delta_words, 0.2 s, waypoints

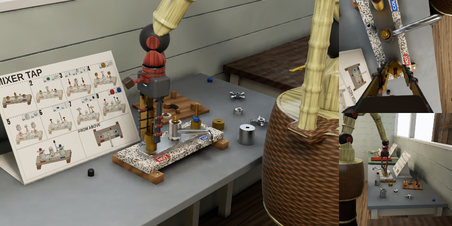R -21 700 1456, 0 100 -1, 58 -1 -82, 39. Base. Camera 810, 2 40 92, 100 -4 0

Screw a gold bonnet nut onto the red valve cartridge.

R down 1 away 2 cw 21 close 9 B500500500
